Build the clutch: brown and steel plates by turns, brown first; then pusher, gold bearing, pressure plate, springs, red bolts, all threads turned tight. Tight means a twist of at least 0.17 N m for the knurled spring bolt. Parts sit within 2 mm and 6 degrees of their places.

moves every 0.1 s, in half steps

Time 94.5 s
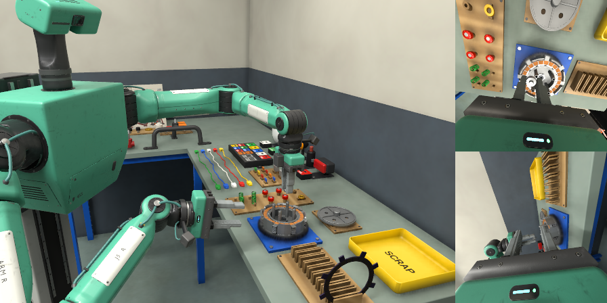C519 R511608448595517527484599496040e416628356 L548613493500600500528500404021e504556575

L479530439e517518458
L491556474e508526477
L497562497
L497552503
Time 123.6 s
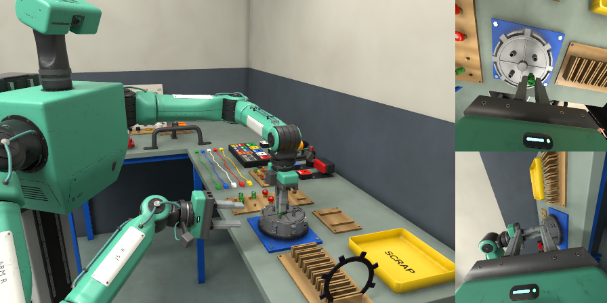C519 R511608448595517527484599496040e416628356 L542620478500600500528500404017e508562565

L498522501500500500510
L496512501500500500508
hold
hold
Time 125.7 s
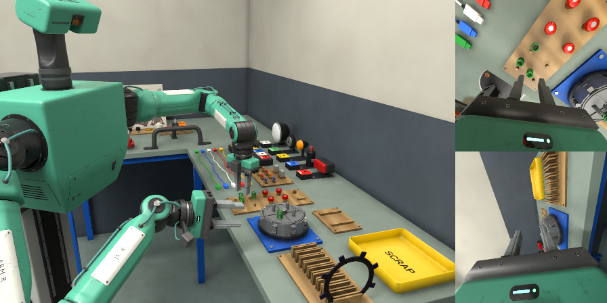C519 R511608448595517527484599496040e416628356 L516629526500600500572500430032e479563610

hold
L497498497500500500500
hold
hold
hold
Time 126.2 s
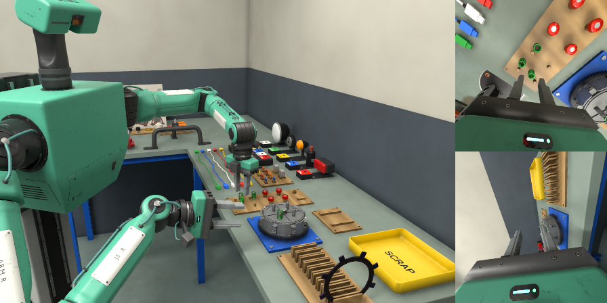C519 R511608448595517527484599496040e416628356 L515630526500600500572500431032e478563611

L499512498
L499528498
L498532499
L498528501
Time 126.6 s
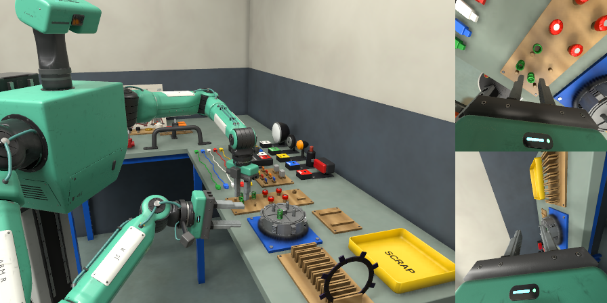C519 R511608448595517527484599496040e416628356 L515635526500600500572500431032e478565610

L498516501
hold
hold
L498498499500500500479
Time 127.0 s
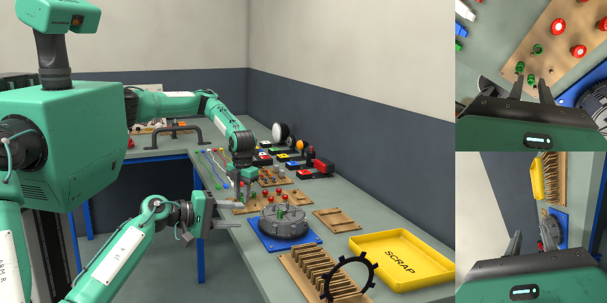C519 R511608448595517527484599496040e416628356 L515637526500600500572500431028e479566610

hold
hold
hold
L498498499500500500493
L498498499500500500504
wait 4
L498474501
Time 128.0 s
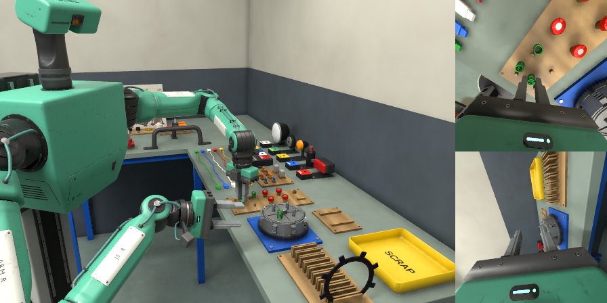C519 R511608448595517527484599496040e416628356 L515637526500600500572500431017e479566610

L498448501
L498424499500506500500e501474502
L500410494500512500500e506466498
L512414476500518500500
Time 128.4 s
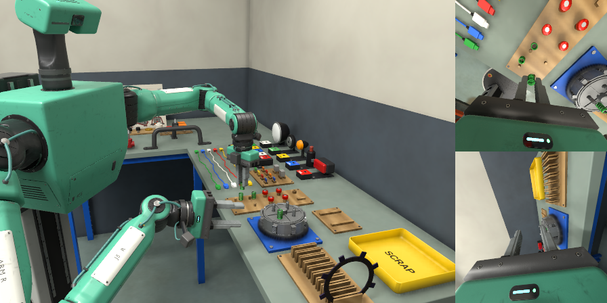C519 R511608448595517527484599496040e416628356 L516620526500600500568500426017e478560611

L527430453500524500500
L542458433502528499500
L549486420502528499500
L551496413500526500500
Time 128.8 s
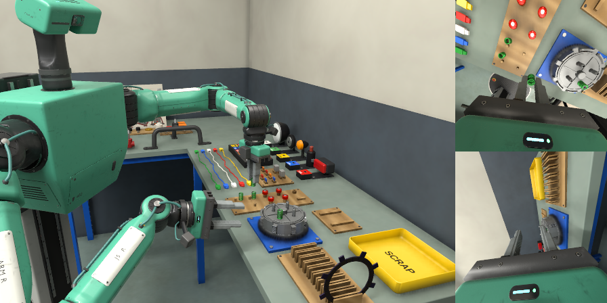C519 R512608448595517527484599496040e416628356 L526612510500600500551501414017e490558599

L551498413499526498500
L549498416499528498500e554496419
L547500421499526498500
L535508440499520498500
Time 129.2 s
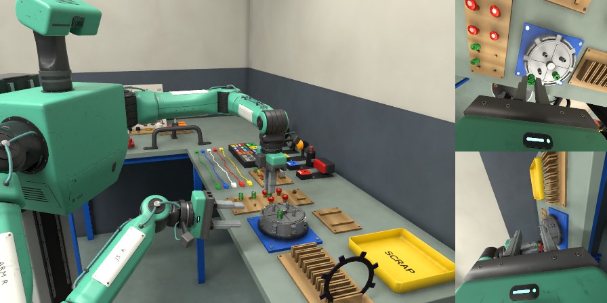C519 R511608448595517527484599496040e417629356 L536613492500600501533501406017e502558581

L521518463498514499500
L508514485498508499500
hold
hold
